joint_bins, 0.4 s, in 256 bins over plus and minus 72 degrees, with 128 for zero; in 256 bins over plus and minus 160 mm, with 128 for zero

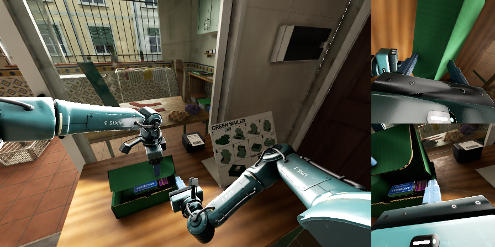R joints 65 39 -118 119 -26 -89 115, 465 -142 96, 97 -1 -26, -1 -100 1, 0. L joints 110 -5 -122 71 -63 66 -24, 500 -62 188, 10 1 -100, 100 0 10, 75. Torso joints 408. Base. Camera 111 -33 581, 81 -33 -49, -37 -93 0

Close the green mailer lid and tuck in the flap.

128 128 128 128 128 128 128 0 115 122 129 103 131 135 110 174 128 128 128 128
